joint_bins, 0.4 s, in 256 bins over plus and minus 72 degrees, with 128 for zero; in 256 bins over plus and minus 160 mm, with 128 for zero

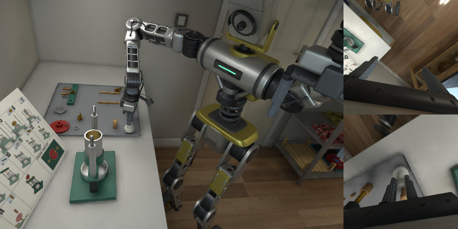R joints 81 76 -116 128 -114 65 -75, 290 -297 68, 0 0 -100, 74 68 0, 21. L joints -22 140 40 72 133 -108 17, 416 342 535, 0 0 -100, 0 100 0, 110. Torso joints 453. Base. Camera 813 385 739, -62 -53 -57, -72 67 17

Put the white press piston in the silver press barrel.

147 132 142 136 153 151 121 37 128 128 128 128 128 128 128 255 128 128 128 128
